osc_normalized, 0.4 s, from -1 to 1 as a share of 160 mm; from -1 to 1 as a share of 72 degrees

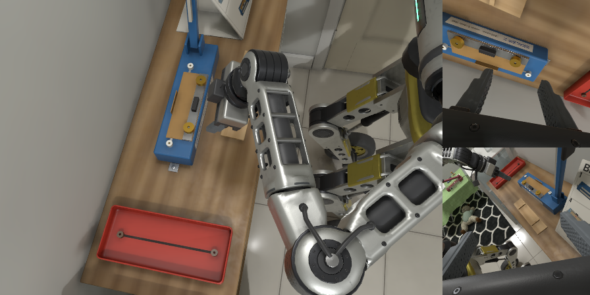R 303 -308 406, 33 79 -52, 83 -50 -23, 110. L 447 138 173, 44 -10 -89, 3 100 -9, 60. Base. Camera 351 489 847, 10 -38 -92, -99 -11 -6

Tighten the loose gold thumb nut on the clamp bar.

done
